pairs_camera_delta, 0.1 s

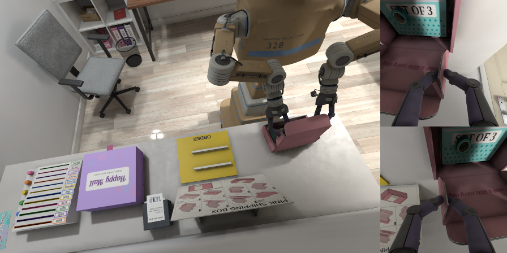R 412 31 844, 33 86 39, 94 -28 -17, 0, tips 0 -7 145, 0 6 146. L 601 -11 841, 12 91 39, 98 -18 13, 0, tips 0 6 145, 0 -7 146. Base. Camera 1767, -12 -44 -89

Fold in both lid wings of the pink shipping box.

R: position x=-1 y=-5 z=+10 rotation rx=-5.7 ry=-2.3 rz=-6.8 thumb thumb_x=+0 thumb_y=+20 thumb_z=-12 index index_x=+0 index_y=-27 index_z=-17 | L: position x=-2 y=-5 z=+10 rotation rx=-3.7 ry=+4.5 rz=+7.0 thumb thumb_x=+0 thumb_y=-19 thumb_z=-11 index index_x=+0 index_y=+28 index_z=-17 | base forward=+0 left=+0 turn_left=+0.0
